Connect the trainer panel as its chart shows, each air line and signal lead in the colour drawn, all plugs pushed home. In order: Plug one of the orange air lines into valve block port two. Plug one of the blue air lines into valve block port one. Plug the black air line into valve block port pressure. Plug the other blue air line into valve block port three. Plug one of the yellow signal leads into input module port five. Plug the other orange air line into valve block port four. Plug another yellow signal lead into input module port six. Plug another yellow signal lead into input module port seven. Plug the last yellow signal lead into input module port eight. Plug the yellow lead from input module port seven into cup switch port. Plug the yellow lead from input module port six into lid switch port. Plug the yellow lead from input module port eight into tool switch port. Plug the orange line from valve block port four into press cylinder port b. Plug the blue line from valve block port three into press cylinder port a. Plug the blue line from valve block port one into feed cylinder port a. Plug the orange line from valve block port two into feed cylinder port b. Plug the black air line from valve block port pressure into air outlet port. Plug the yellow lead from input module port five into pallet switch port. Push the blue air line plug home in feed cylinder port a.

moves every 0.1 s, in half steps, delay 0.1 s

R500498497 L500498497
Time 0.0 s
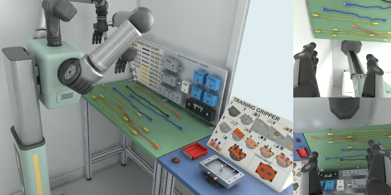C525 R481630599500600499441500581126t500425645i523574647m500574647r477574647e498545526 L438610676500600500558500418126t500576645i523426647m500426647r477426647e362539668

Li500498499r500498499
Li500490495r500490495
R497500497 Li500486493r500486493
L497498497i500480489r500480489
Li500485491r500485491
Li500487491r500487491
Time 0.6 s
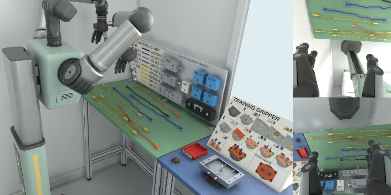C525 R481630599500600499441500581126t500425645i523574647m500574647r477574647e498545526 L438610676500600500558500418126t500576645i523406636m500426647r477406636e362539668

Li500491493r500491493
hold
R500498497
R508498491e497496492 Lt500496500m500504500
R519498482e492488479 Lt500493500m500507500
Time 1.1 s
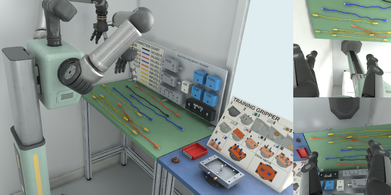C525 R481630598500600499441500581126t500425645i523574647m500574647r477574647e497545525 L438610676500600500558500418126t500575645i523398630m500427647r477398630e362539668

R538498467e495492463 Lt500490500m500510500
R558498450e506502449 Lt500489500m500510500
R572500441e511512443 Lt500491500m500511500
R579500436e510514441 Lt500492500m500511500
R582498436e508514443 Lt500494500m500511500
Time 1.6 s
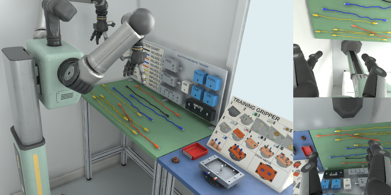C525 R498630586499600500441500581126t500425645i523574647m500574647r477574647e498546511 L438610676500600500558500418099t500561646i523398630m500443647r477398630e362539668

R580498435e507514450 Lt500494500m500511500
R579498436e506516454 Lt500494499m500511497
R579498436e504516460 Lt500493499m500511493
R577500438e503514467 Lt500492499m500511488
R575498441e503510473 Lt500491499m500510487
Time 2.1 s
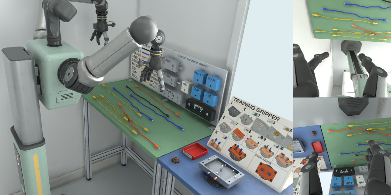C525 R520630569499600500441499581126t500425645i523574647m500574647r477574647e500550497 L438610676500600500558500418072t500552645i523398630m500462640r477398630e362539668

R560498452e502508483 Lt500491496m500510491
R539498465 Lt500490492m500510495
R520498481 Lt500491489m500510498
Lt500491487m500510499
Lt500491491m500505500
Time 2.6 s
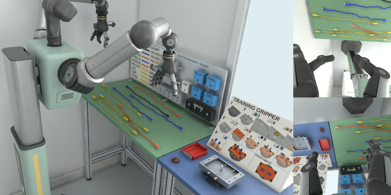C525 R530630561499600500441499581126t500425645i523574647m500574647r477574647e500552494 L438610676500600500558500418042t500537634i523398630m500477631r477398630e362539668

Lt500491495m500505500
Lt500492498
Lt500493500
Lt500494501
L497498497t500495501
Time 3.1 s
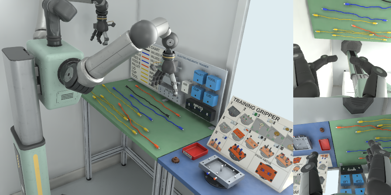C525 R530630561499600500441500581126t500425645i523574647m500574647r477574647e500552494 L438610676500600500558500418026t500526629i523398630m500482631r477398630e362539668

R496498499 Lt500496500
Lt500495500
Lt500498498m500505498
R499498499 Lt500499500m500501500
L497498497t500499499m500502499
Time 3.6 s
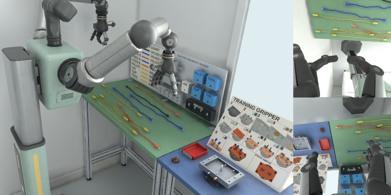C525 R530630561499600500441500581126t500425645i523574647m500574647r477574647e500552494 L438610676500600500558500418019t500521629i523398630m500484630r477398630e362539668

R499490499e502490504 L497492497t500499500m500498501e503492500
R497478500e502478504 L497480500t500499500e504480501
R497466500e502466504 L497466500e504468501
R496456499e502460504 L497456497e506460500
R497446497e499454504 L497446497e505454494
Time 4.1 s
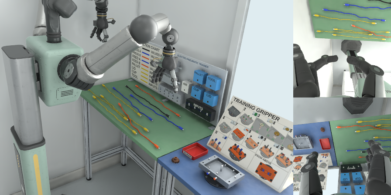C525 R530621561499600500441500581126t500425645i523574647m500574647r477574647e499545494 L438602676500600500558500418020t500520629i523398630m500483631r477398630e362532667

R499448499e499454504 L497448497e505454494
R499456499e500458506 L499456499e506458500
R499460499e502460504 L497460500e506460503
R497460500e502460504 L497460500e504460501
R497458500e502460504 L499458499e504460501
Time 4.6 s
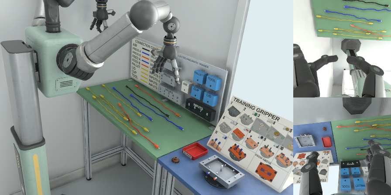C525 R530610561499600500441500581126t500425645i523574647m500574647r477574647e499533494 L438591676500600500558500418020t500520629i523398630m500483631r477398630e362521667

R496458499e502460504 L497458497e506460500
R497460497e502462504 L496460499e504460501
R499462499e503462503 L496462499e504460501
R499458499e502460504 L499460499e504460501
R497458500e502460504 L499458499e506460500
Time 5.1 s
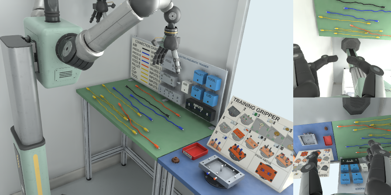C525 R530599561499600500441500581126t500425645i523574647m500574647r477574647e499522494 L438580676500600500558500418020t500520629i523398630m500483631r477398630e362509667

R497460500e502460504 L499460499e504460501
R497466497e503462503 L497466497e504462504
R497476497e506468503 L496476499e503470508
R499488499 L497488500e503484506
hold
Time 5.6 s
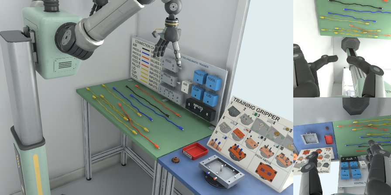C525 R530592561499600500441500581126t500425645i523574647m500574647r477574647e500513494 L438572676500600500558500418020t500520629i523398630m500483631r477398630e362501668

hold
hold
R496496499
hold
B502496499
